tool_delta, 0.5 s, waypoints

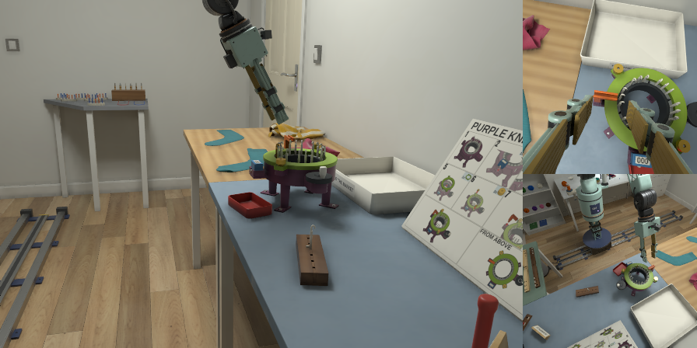R 46 182 1269, 46 88 12, 26 0 -97, 60. Camera 1177, 1 28 96, 100 -2 0

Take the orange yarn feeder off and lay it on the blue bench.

R515491564499502501500
